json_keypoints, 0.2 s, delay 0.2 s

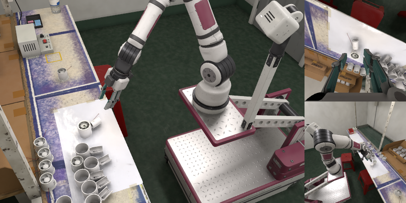R 791 -79 911, 42 -7 -91, -33 92 -22, 46. Camera 967 771 1778, -29 -64 -71, -92 38 4
{"arm": {"points": [740.9, -70.8, 1019.9, 801.9, -109.1, 918.4, 780.0, -48.4, 903.8]}}

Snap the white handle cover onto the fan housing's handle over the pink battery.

{"done": true}
